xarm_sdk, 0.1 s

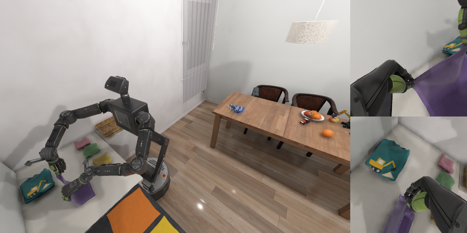R 601 -184 918, 21 34 -92, -16 -92 -37, 0, tips 15 46 121, 22 59 125, 3 57 124, -12 54 122, -28 56 110. L 624 41 914, 35 -26 -90, -88 24 -42, 0, tips 17 -40 126, 22 -53 126, 3 -47 126, -13 -47 122, -28 -49 109. Base. Camera 559 836 1774, -67 -47 -58, -55 83 -4
right.set_servo_cartesian([601.5, -184.1, 917.7, -158.0, -8.1, -12.9])
right.set_gripper_position(0)
right.move_thumb(14.8, 46.0, 121.3)
right.move_index(21.7, 58.6, 124.8)
right.move_middle(3.5, 56.8, 124.2)
right.move_ring(-12.4, 53.8, 121.6)
right.move_little(-27.7, 55.6, 109.6)
left.set_servo_cartesian([623.6, 40.8, 914.4, -155.1, -8.5, -109.0])
left.set_gripper_position(0)
left.move_thumb(16.7, -40.2, 125.6)
left.move_index(21.7, -53.4, 126.5)
left.move_middle(3.4, -47.4, 126.3)
left.move_ring(-12.8, -47.3, 121.8)
left.move_little(-27.6, -48.8, 109.1)
base.move(0.0, 0.0, 0.0)

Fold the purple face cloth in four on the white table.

right.set_servo_cartesian([617.7, -185.9, 901.3, -158.0, -8.3, -13.0])
right.move_thumb(17.0, 56.7, 116.8)
right.move_index(20.7, 48.3, 120.9)
right.move_middle(3.9, 52.6, 122.3)
right.move_ring(-12.4, 54.2, 121.6)
right.move_little(-27.6, 55.6, 109.6)
left.set_servo_cartesian([638.8, 39.5, 899.0, -155.0, -8.4, -108.9])
left.move_thumb(17.6, -65.7, 115.0)
left.move_index(19.9, -38.6, 120.8)
left.move_middle(4.6, -40.6, 122.4)
left.move_little(-27.3, -48.9, 109.1)
base.move(-0.1, -0.1, 0.0)
